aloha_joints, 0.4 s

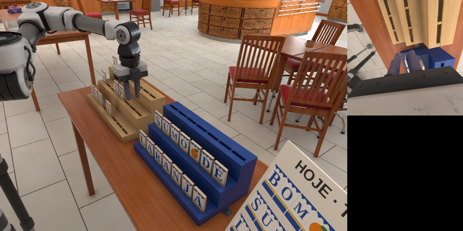R joints -70 104 83 131 75 85 29, 599 18 191, 1 0 -100, 100 0 1, 26. Torso joints 660. Base. Camera 269 -709 592, 49 69 -52, 82 -57 2
[-1.224, 1.818, 1.456, 2.279, 1.315, 1.489, 0.513, 0.24, 0.660, 0.000, 0.000, 0.000]

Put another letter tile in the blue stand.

[-1.498, 1.770, 1.460, 2.255, 1.352, 1.527, 0.808, 0.24, 0.660, 0.000, 0.000, 0.000]
